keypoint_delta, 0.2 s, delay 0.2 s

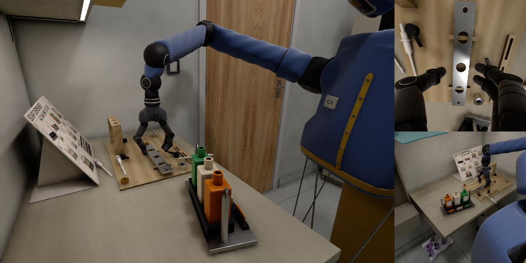R -173 335 802, 0 100 -1, 88 1 47, 63, tips 0 -44 176, 15 42 178, -15 41 178. Base. Camera 401, 0 31 95, 100 0 0

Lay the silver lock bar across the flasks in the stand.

R500503500496499498504499502t500500500i500500500m500500500 B500500500
